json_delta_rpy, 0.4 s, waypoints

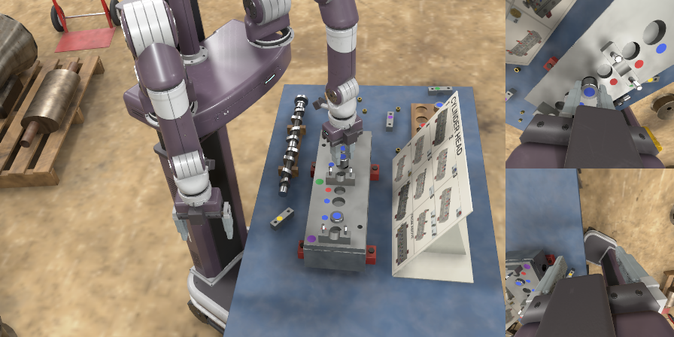R 283 -334 231, 1 0 -100, -79 -61 0, 94. L 350 109 154, 0 0 -100, -38 -92 0, 32. Base. Camera 975 -797 1196, -53 49 -69, 75 65 -12

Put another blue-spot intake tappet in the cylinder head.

{"right": {"position": {"x": 0.0, "y": -0.3, "z": -0.1}}, "left": {"position": {"x": -0.7, "y": -0.5, "z": -9.5}, "rotation": {"roll": 0.1, "pitch": 0.0, "yaw": 0.0}, "grip": 0.22}}
